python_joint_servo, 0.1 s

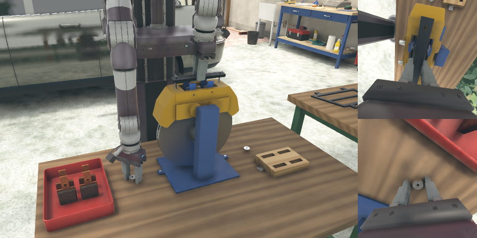R joints 10 70 53 52 -1 4 -141, 380 -244 716, 1 0 -100, -74 -67 0, 40. L joints -28 21 28 94 6 44 -66, 377 5 1078, -14 -1 -99, 99 1 -14, 23. Torso joints 844. Base. Camera 1196 -398 1377, -82 33 -46, 37 93 1
right.servo_j([0.169, 1.215, 0.931, 0.912, -0.020, 0.072, -2.456])
right.gripper.move(0.040)
left.servo_j([-0.483, 0.364, 0.489, 1.637, 0.102, 0.774, -1.153])
left.gripper.move(0.023)
torso.move(0.844)
base.move(0.000, 0.000, 0.000)

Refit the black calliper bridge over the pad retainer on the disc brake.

right.servo_j([0.170, 1.219, 0.932, 0.911, -0.019, 0.067, -2.457])
left.servo_j([-0.488, 0.358, 0.494, 1.646, 0.103, 0.766, -1.149])
left.gripper.move(0.000)
